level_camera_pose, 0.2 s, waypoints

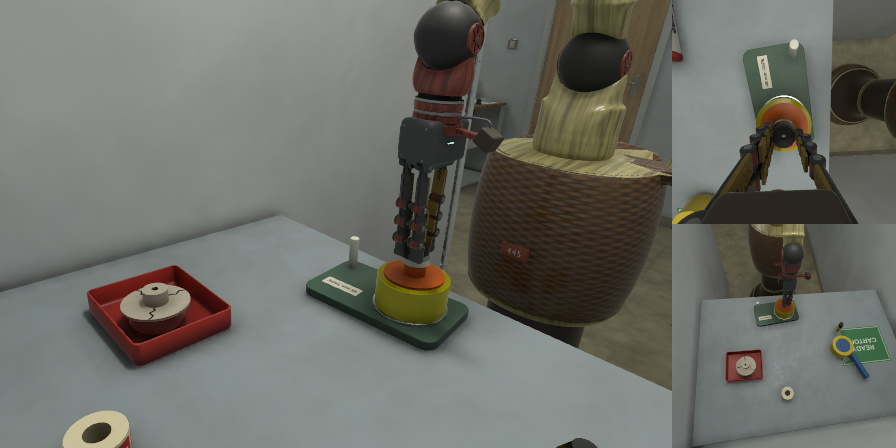R 138 270 620, 0 100 0, 71 0 71, 34. Base. Camera 396, 2 37 93, 100 -6 0
R534567405500600500571500571034 B500500500

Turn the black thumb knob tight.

R534568405500600500595500531024
